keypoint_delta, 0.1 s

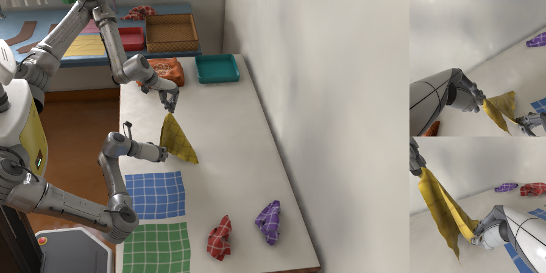R -150 1223 1242, 33 67 66, 89 0 -45, 0, tips 18 47 135, 26 55 136, 6 51 135, -11 52 132. L -121 1048 1305, 0 100 0, -94 0 -33, 0, tips 19 -53 133, 29 -59 137, 5 -40 129, -11 -51 131. Base. Camera 1288, 1 68 74, 100 -2 0

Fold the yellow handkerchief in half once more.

R505483492492506497492506498t507546471i491473485m499487492r500500500 L501496504499499501499499500t505461474i488533483m500502499r500500500 B500500500
